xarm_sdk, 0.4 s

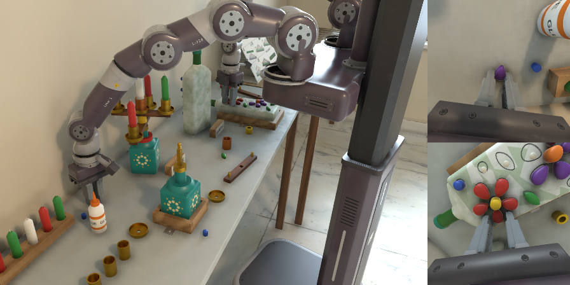R 434 -109 73, 0 0 -100, -100 7 0, 27. L 408 560 13, 0 0 -100, 9 100 0, 17. Base. Camera -341 1036 659, 52 -70 -49, -80 -60 2
right.set_servo_cartesian([434.1, -109.0, 73.5, -179.8, 0.1, -94.3])
right.set_gripper_position(246)
left.set_servo_cartesian([408.1, 560.4, 12.7, 179.8, 0.2, 175.0])
left.set_gripper_position(157)
base.move(0.0, 0.0, 0.0)

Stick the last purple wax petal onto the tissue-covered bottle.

right.set_servo_cartesian([433.7, -109.1, 79.1, -179.8, 0.2, -94.3])
right.set_gripper_position(291)
left.set_servo_cartesian([408.5, 560.7, 19.2, 179.7, 0.3, 175.0])
left.set_gripper_position(119)
base.move(0.1, 0.0, 0.0)
